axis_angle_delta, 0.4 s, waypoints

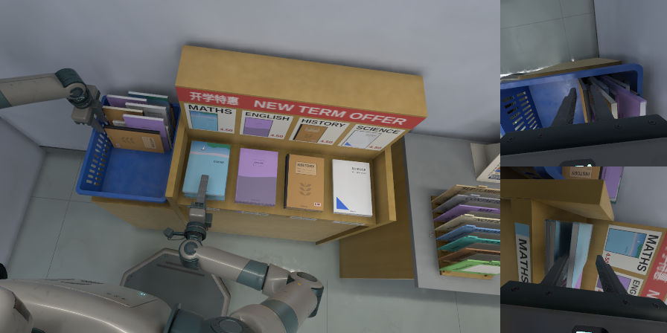R 482 -76 192, 93 11 -34, 34 4 94, 58. L 625 358 166, 0 -1 -100, 99 12 0, 33. Base. Camera 194 -207 1248, 35 -1 -94, 21 -97 9

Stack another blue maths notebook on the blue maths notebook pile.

right position: -2.2 -0.2 -0.3; rotation: -0.13 0.99 0.01 17.4; gripper: 5.8
left position: -1.3 -0.2 -3.2; rotation: 0.19 -0.94 -0.29 0.6
base: 0.0 0.0 0.0
